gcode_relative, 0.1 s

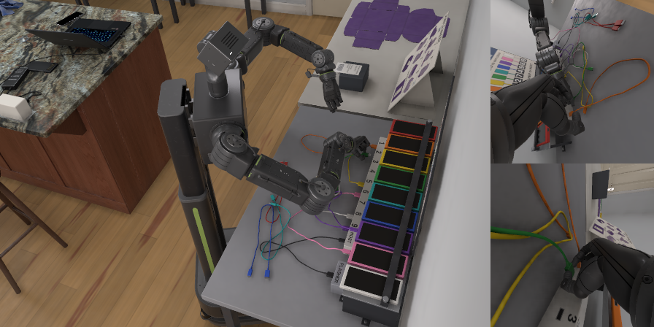R 571 24 22, 64 -19 -75, 28 96 0, 5, tips 17 26 91, 15 50 92, 5 38 53, -9 36 47, -19 36 43. L 473 182 141, 34 -6 -94, 18 98 0, 15, tips 14 -20 91, 14 -59 92, 6 -37 62, -8 -34 56, -17 -33 50. Base. Camera 199 -1282 1370, -5 70 -71, 99 -4 -11

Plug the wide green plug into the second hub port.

T1 G91 G1 X0.0 Y0.0 Z0.0 A0.0 B0.0 C0.0 S0.0
T1 M100 (thumb) -1.1 -1.6 1.2
T1 M100 (index) 0.0 1.1 1.0
T2 G91 G1 X0.0 Y0.0 Z0.0 A0.0 B0.0 C0.0 S15.1
